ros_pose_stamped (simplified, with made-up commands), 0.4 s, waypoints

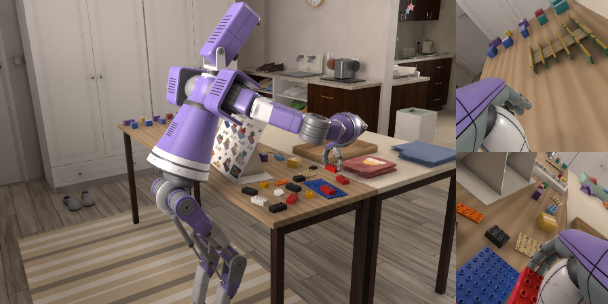R 477 -289 890, 0 0 -100, 7 100 0, 58, tips 15 9 124, 24 82 125, 6 83 125, -10 42 56. L 378 701 888, 0 0 -100, 21 -98 0, 96, tips 15 12 123, 21 -106 124, 4 -106 125, -13 -107 122. Base. Camera -784 -1494 1498, 50 81 -30, 85 -53 -3
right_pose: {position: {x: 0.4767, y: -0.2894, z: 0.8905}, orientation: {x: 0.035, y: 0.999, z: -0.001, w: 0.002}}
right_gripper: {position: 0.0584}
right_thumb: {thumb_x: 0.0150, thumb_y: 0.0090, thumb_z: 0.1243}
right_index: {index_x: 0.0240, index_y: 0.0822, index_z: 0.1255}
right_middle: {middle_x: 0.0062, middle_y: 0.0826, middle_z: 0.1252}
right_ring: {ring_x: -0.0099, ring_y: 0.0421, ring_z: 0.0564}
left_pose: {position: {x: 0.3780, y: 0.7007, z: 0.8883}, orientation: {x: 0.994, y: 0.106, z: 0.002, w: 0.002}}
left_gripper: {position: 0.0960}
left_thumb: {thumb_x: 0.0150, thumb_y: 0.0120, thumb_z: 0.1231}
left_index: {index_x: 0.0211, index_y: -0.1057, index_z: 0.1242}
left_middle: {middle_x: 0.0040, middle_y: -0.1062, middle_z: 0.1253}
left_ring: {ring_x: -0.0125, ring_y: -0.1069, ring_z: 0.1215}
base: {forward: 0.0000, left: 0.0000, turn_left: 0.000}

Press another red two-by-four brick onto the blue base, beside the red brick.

right_pose: {position: {x: 0.4280, y: -0.3522, z: 0.8663}, orientation: {x: 0.095, y: 0.995, z: 0.001, w: 0.001}}
right_gripper: {position: 0.0430}
right_thumb: {thumb_x: 0.0170, thumb_y: 0.0401, thumb_z: 0.1194}
right_index: {index_x: 0.0230, index_y: 0.0662, index_z: 0.1235}
right_middle: {middle_x: 0.0063, middle_y: 0.0685, middle_z: 0.1222}
right_ring: {ring_x: -0.0099, ring_y: 0.0434, ring_z: 0.0560}
left_pose: {position: {x: 0.3781, y: 0.7008, z: 0.8882}, orientation: {x: 0.994, y: 0.106, z: 0.001, w: 0.001}}
base: {forward: 0.0001, left: 0.0001, turn_left: 0.000}
